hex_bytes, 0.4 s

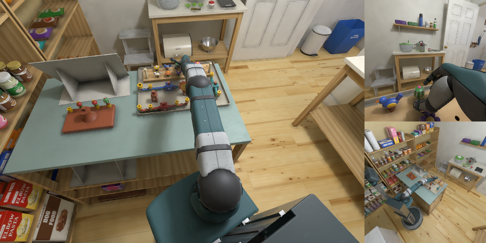R -25 702 972, -49 73 47, 51 -19 84, 30, tips 15 16 124, 15 78 126, 6 44 74. Base. Head -29 54. Camera 768, 0 81 58, 100 0 0

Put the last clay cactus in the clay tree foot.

7FF80188680D7FE7FCB07800800800800800800800800800800800800800800
